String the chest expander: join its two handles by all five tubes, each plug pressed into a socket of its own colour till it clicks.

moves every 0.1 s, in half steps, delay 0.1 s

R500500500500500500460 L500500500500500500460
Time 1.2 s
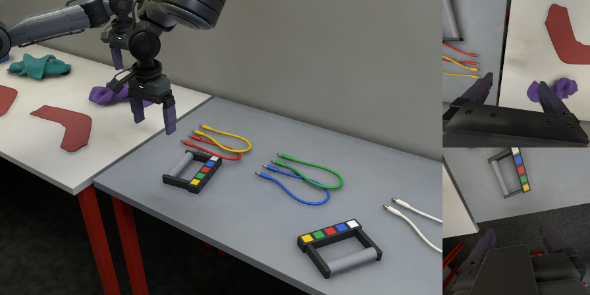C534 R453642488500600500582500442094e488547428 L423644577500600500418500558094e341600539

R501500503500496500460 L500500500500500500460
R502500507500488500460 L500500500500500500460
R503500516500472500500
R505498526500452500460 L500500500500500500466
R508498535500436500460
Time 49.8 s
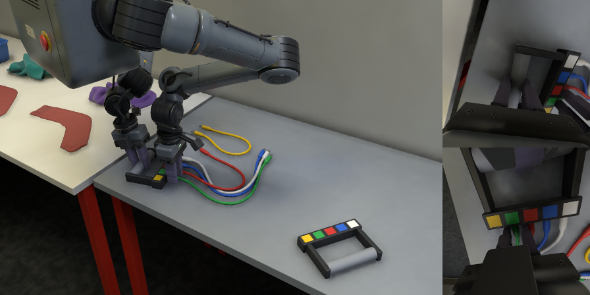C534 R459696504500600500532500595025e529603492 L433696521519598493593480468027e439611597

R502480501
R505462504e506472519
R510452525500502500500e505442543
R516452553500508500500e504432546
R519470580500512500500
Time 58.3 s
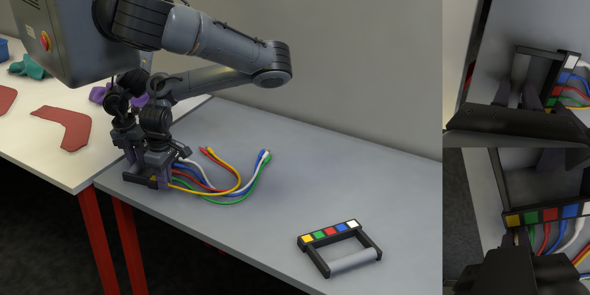C534 R452696496500600500537500593013e524607496 L431696522518598494591481464027e439611597

hold
hold
R492500505500498504500
R500500504501496503500
R509500504502496501500
R516500504502494501500
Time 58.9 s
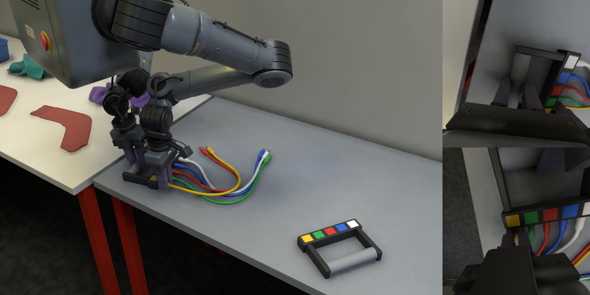C534 R453696496500600500536500593013e526606495 L431696521518598494592481466027e439611597

R518500503500494500500
R517500500499496497500
R511500498
R507500498
hold
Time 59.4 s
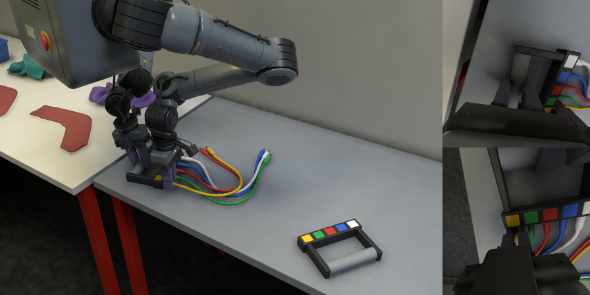C534 R456696497500600500532500595013e528605493 L433696521519598493593479469027e438611597

hold
hold
R505500498500500500512 L496500500500504500513
hold
hold
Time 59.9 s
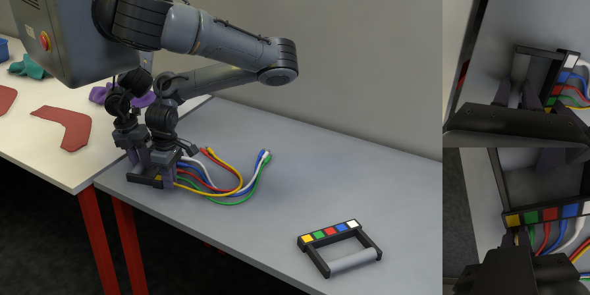C534 R456696497500600500532500595013e528604493 L433696521520598493593479469027e438611597

hold
hold
hold
hold
hold
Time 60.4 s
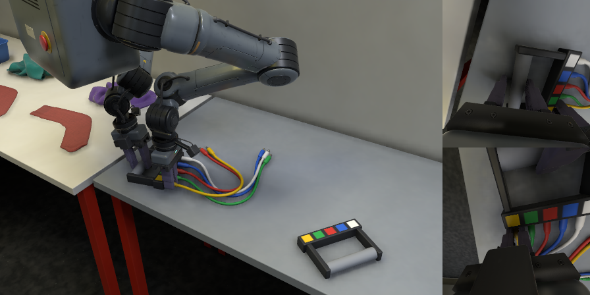C534 R457696497500600500532500595013e528604493 L432696521519598493592479468040e438611597

hold
hold
R502490501 L499496502
R503472499e501480520 L500492504
R516456491500506500521e514466507 L501488509
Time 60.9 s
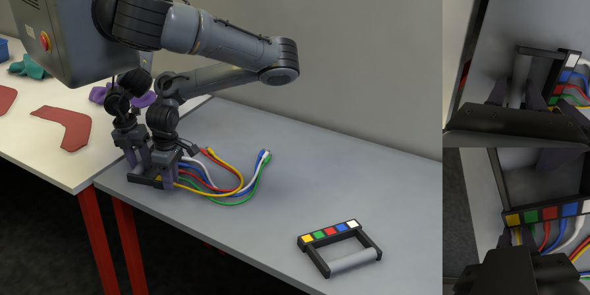C534 R457694497500600500532500595025e528602494 L432696521519598493592479467040e438611598

R534448478497520501500e535458470 L501482515
R555458461497534503500e552452417 L503474516
R569480447496546505500 L504470518500498500500
R576496441496552505500e554446322 L509470521500496500485e514470509
R575500443498552506500e532438311 L520472520502492501500e526454504
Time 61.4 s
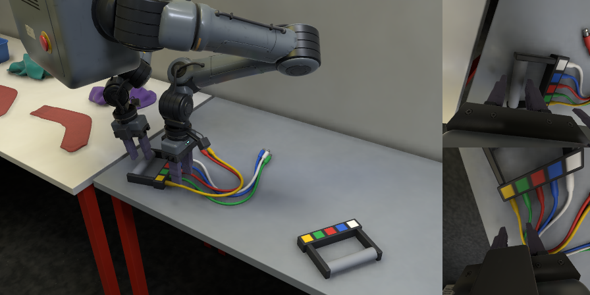C534 R470684487497600498558503581046e542589466 L433689526520598493593479469040e440605601

R575498447498552506500 L530478522503486503500e530450499
R576498445499552508500 L539488517502482505500e522460498
R577500443499552508500 L543498512502480505500e524462492
R577498441500554506500e424466326 L546500509502480505500e528458489
R581498443502556507500e406478345 L549500512504480506500
